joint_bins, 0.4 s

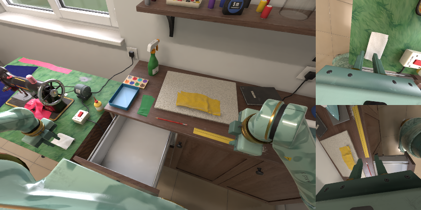R joints 34 25 -43 131 136 164 72, 386 -138 1028, 33 1 -94, -94 -3 -33, 35. L joints -46 71 10 90 89 -56 -79, 204 582 818, 3 0 -100, 100 0 3, 25. Torso joints 424. Base. Head 20 52. Camera 110 26 1454, 58 21 -79, 34 -94 0

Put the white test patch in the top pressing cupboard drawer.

128 128 128 128 128 128 128 81 135 129 122 122 130 127 118 59 128 128 128 128 128 128
